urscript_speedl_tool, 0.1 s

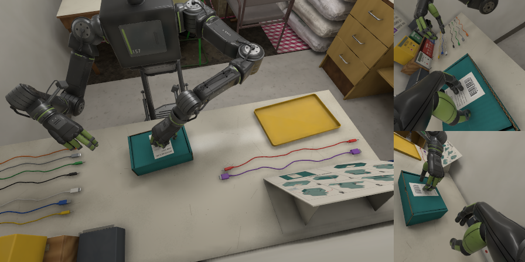R -404 584 320, 20 97 -14, 81 -24 -53, 36, tips 14 21 125, 23 73 125, 7 72 125, -10 41 66, -21 40 59. L -153 667 370, -1 100 -1, 94 1 33, 44, tips 17 -15 125, 24 -74 126, 6 -74 125, -10 -40 66, -21 -39 59. Base. Camera 755, -4 85 52, 100 5 0

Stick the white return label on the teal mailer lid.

speedl(in_tool([-0.005, 0.004, 0.005, 0.00, 0.00, 0.00]), a=5) # right
rq_move(158) # right
set_thumb([0.000, 0.000, 0.000]) # right
set_index([0.000, 0.000, 0.000]) # right
set_middle([0.000, 0.000, 0.000]) # right
set_ring([0.000, 0.000, 0.000]) # right
set_little([0.000, 0.000, 0.000]) # right
speedl(in_tool([-0.047, -0.001, -0.037, 0.00, 0.00, 0.00]), a=5) # left
rq_move(157) # left
set_thumb([-0.005, -0.009, -0.004]) # left
set_index([0.000, 0.000, 0.000]) # left
set_middle([0.000, 0.000, 0.000]) # left
set_ring([0.000, 0.000, 0.000]) # left
set_little([0.000, 0.000, 0.000]) # left
set_base([0.000, 0.000, 0.00])
